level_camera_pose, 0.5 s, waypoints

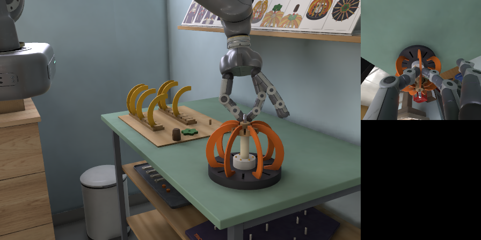R 162 277 959, 5 95 -30, 98 -11 -16, 0, tips 0 -13 176, 30 95 176, 0 10 178, -30 99 175. Base. Camera 414, -1 29 96, 100 3 0
R541569490505595470598489484000t500500500i500500500m500500500r500500500 B500500500

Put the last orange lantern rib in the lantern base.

R540571487507597478598489483000t500505498m500490496
